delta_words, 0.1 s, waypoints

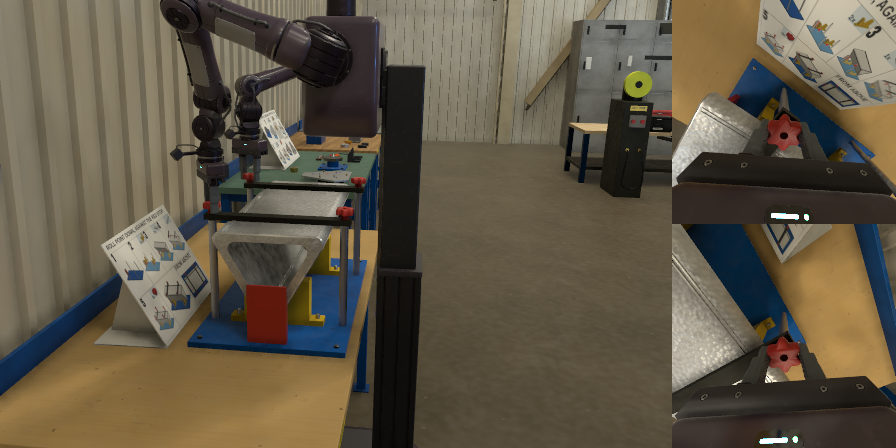R -270 401 2017, 0 100 0, -85 0 53, 42. L -319 404 1620, 0 100 0, -43 0 90, 42. Base. Camera 715, 0 27 96, 100 -2 0

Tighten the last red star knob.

R left 1 down 1 away 1 tipaway 0 open 16 L right 1 away 1 tipaway 0 open 16 B500500500
